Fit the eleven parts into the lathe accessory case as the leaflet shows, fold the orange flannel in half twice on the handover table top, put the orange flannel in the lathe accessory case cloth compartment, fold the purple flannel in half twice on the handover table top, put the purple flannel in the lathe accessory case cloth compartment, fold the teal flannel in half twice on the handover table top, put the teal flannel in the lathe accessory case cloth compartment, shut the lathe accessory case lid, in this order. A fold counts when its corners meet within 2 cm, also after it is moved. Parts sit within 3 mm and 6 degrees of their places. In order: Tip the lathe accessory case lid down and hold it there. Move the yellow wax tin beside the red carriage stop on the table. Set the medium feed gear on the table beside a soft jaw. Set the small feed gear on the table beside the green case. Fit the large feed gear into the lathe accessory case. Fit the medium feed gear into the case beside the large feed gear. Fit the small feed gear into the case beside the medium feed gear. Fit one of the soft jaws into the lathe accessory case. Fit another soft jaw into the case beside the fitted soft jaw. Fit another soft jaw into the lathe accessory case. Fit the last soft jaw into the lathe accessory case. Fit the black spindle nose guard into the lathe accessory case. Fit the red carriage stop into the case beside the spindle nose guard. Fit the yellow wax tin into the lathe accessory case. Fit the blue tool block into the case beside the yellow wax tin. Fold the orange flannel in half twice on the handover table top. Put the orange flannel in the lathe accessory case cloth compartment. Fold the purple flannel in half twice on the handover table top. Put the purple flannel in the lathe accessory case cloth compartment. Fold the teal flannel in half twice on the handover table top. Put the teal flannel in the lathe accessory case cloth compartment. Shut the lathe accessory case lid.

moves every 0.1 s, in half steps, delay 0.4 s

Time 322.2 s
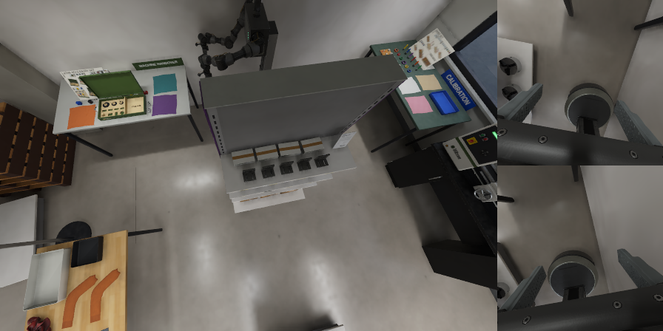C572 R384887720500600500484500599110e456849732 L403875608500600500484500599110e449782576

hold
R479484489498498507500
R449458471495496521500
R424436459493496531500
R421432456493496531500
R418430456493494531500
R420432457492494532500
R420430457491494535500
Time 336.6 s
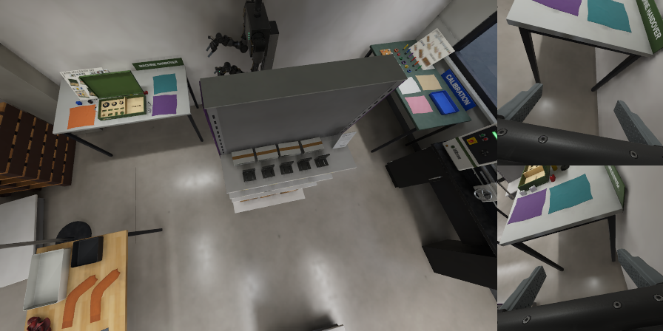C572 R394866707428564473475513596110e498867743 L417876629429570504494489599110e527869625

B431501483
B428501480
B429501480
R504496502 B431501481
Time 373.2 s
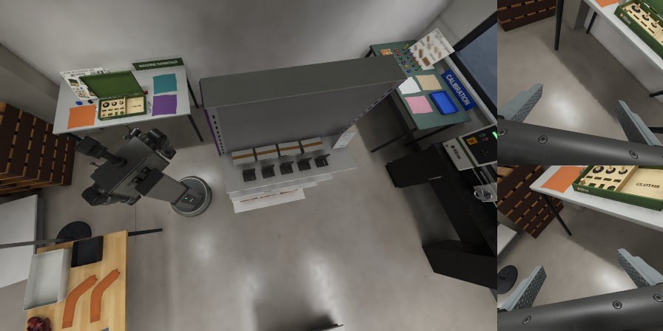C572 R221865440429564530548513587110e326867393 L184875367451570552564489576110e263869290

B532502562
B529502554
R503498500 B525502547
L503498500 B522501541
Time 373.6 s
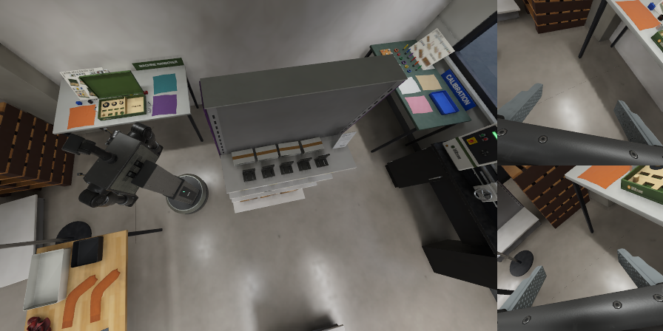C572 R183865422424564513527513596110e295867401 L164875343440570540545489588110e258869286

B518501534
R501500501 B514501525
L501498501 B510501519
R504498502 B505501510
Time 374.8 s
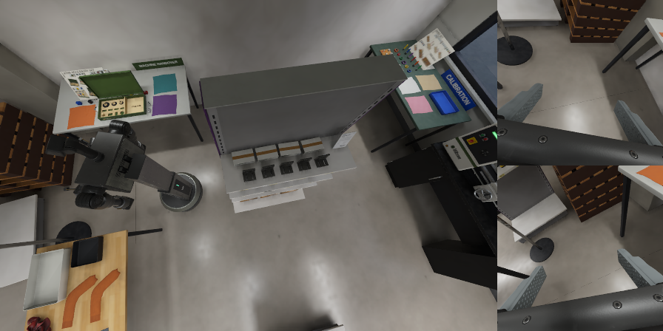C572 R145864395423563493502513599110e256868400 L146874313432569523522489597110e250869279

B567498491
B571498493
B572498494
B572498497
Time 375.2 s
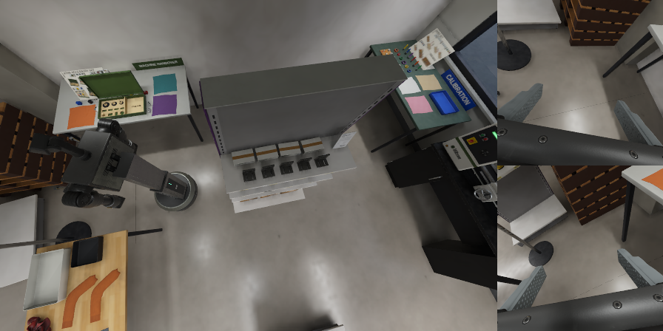C572 R124865398423564494502513599110e237868403 L124875316432570524522489597110e232869282

B572498497
B567498499
B564498501
B556498502
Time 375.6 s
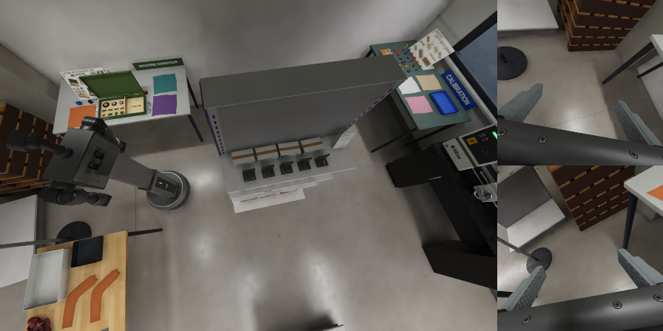C572 R095865403423564494503513599110e210867407 L095875321433570524523489597110e203869286

B549499502
B540499503
B531499503
B520499502
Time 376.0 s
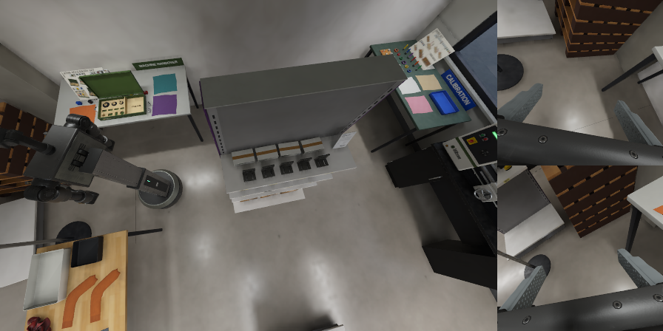C572 R068865408423564495504513599110e182867411 L067875327433570525524489596110e175869290

B510499502
B504499498
B503499490
B506499480
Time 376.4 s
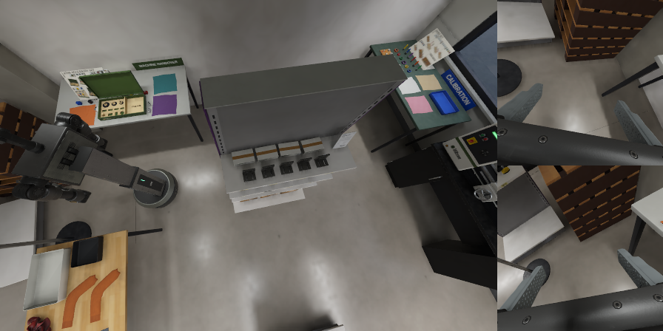C572 R053866411423564495504513599110e165867414 L052875329433570525524489596110e158869293

R498500504 L497500503 B511498470
B514498463
B517498457
L499500501 B519498452
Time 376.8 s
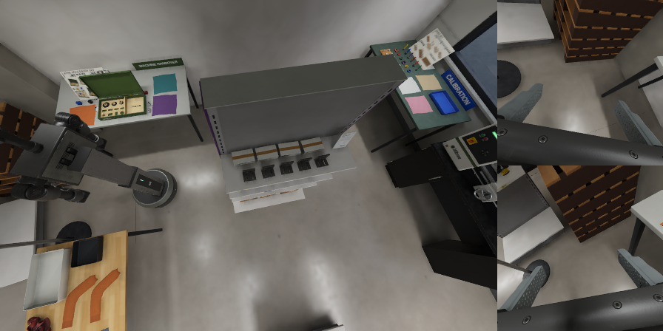C572 R052865412423564496505513599110e162867414 L051875330433569526525489596110e155869293

R504498499 B522498444
B525498438
L500500503 B527497432
R498502504 L498502504 B529497427
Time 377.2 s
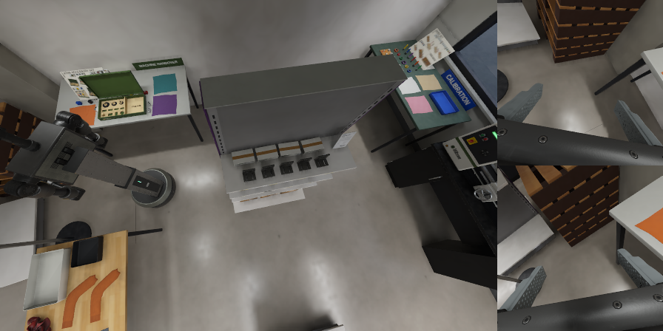C572 R053865427423564503515513598110e164867417 L043875346436570532534489593110e143869298

R498502504 B530497424
B531497421
B531497419
B532497417
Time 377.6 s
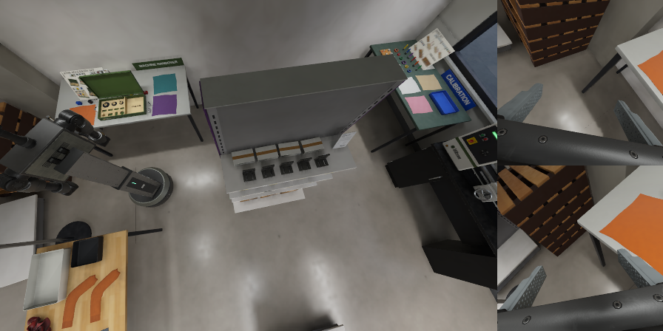C572 R062865457425564520535513593110e167867423 L035875379444570545553489584110e124869310

B533497418
R501500501 B533497417
B532497418
B530497422
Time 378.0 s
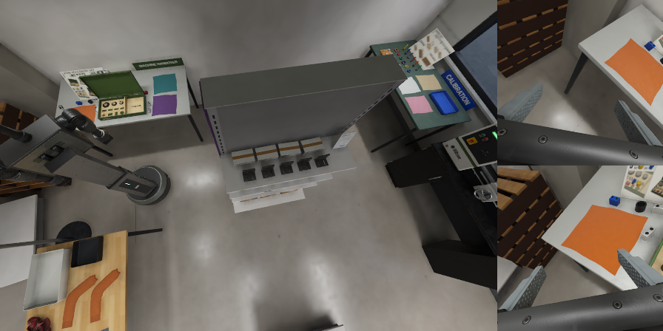C572 R079865487432564537556513582110e172867429 L034875419456570557572489569110e104869329

B529497426
B528497429
B526498436
B524498442
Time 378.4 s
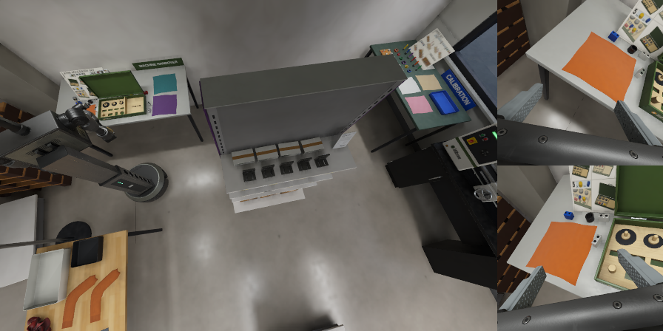C572 R103865515444564552575513565110e179867435 L042875460472570566587489549110e088869355

R499500499 B521498447
B519498451
B516498460
L500498497 B513499467
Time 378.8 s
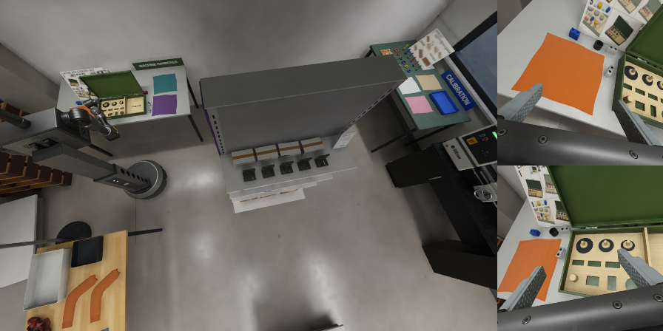C572 R129865532456564563587513548110e186867438 L058875491486570570595489529110e080869380

R497498500 B510499476
B507499482
B504499489
R499500499 L497500497
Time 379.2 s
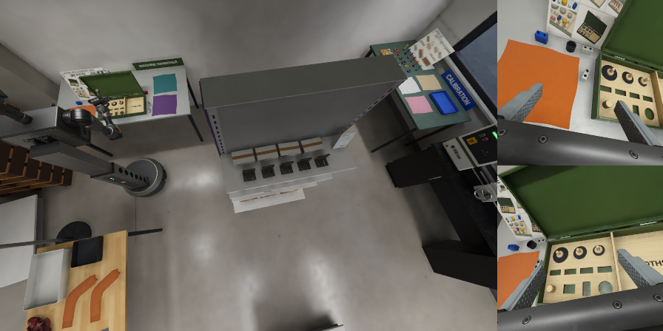C572 R147865541465564569593513535110e192867439 L071875510497570572598489516110e077869399

hold
hold
hold
hold
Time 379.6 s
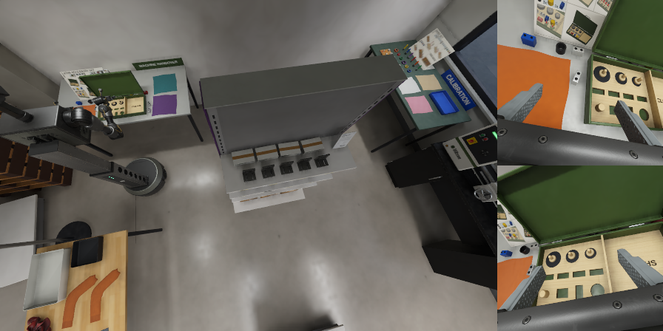C572 R152865543468564570594513531110e193867441 L075875515499570572599489512110e077869405

hold
hold
hold
hold
